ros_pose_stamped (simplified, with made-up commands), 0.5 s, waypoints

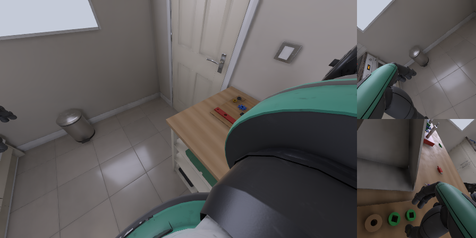R -37 -735 47, 2 1 -100, -77 63 -1, 41, tips 15 18 124, 24 75 125, 6 75 125, -10 40 66, -21 39 60. L 486 189 279, 0 0 -100, -100 0 0, 96, tips 15 12 123, 21 -106 124, 4 -106 125, -13 -107 122, -28 -104 102. Base. Head -37 46. Camera 78 -49 529, 53 -42 -74, -60 -80 2
right_pose: {position: {x: -0.0373, y: -0.7349, z: 0.0467}, orientation: {x: -0.428, y: 0.904, z: -0.001, w: 0.010}}
right_gripper: {position: 0.0414}
right_thumb: {thumb_x: 0.0151, thumb_y: 0.0183, thumb_z: 0.1243}
right_index: {index_x: 0.0236, index_y: 0.0748, index_z: 0.1253}
right_middle: {middle_x: 0.0058, middle_y: 0.0746, middle_z: 0.1252}
right_ring: {ring_x: -0.0098, ring_y: 0.0400, ring_z: 0.0663}
right_little: {little_x: -0.0209, little_y: 0.0392, little_z: 0.0597}
left_pose: {position: {x: 0.4862, y: 0.1889, z: 0.2791}, orientation: {x: 0.707, y: -0.707, z: 0.000, w: 0.000}}
left_gripper: {position: 0.0960}
left_thumb: {thumb_x: 0.0150, thumb_y: 0.0120, thumb_z: 0.1231}
left_index: {index_x: 0.0211, index_y: -0.1056, index_z: 0.1242}
left_middle: {middle_x: 0.0040, middle_y: -0.1062, middle_z: 0.1253}
left_ring: {ring_x: -0.0125, ring_y: -0.1069, ring_z: 0.1215}
left_little: {little_x: -0.0281, little_y: -0.1044, little_z: 0.1022}
base: {forward: 0.0000, left: 0.0000, turn_left: 0.000}
head: {pan: -0.647, tilt: 0.802}

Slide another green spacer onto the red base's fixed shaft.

right_pose: {position: {x: -0.0372, y: -0.7281, z: 0.0414}, orientation: {x: -0.428, y: 0.904, z: -0.001, w: 0.010}}
right_thumb: {thumb_x: 0.0150, thumb_y: 0.0187, thumb_z: 0.1243}
right_index: {index_x: 0.0236, index_y: 0.0755, index_z: 0.1253}
right_middle: {middle_x: 0.0059, middle_y: 0.0750, middle_z: 0.1253}
right_ring: {ring_x: -0.0099, ring_y: 0.0404, ring_z: 0.0667}
right_little: {little_x: -0.0206, little_y: 0.0392, little_z: 0.0597}
left_pose: {position: {x: 0.4863, y: 0.1890, z: 0.2790}, orientation: {x: 0.707, y: -0.707, z: 0.000, w: 0.000}}
base: {forward: 0.0001, left: 0.0000, turn_left: 0.000}
head: {pan: -0.649, tilt: 0.800}
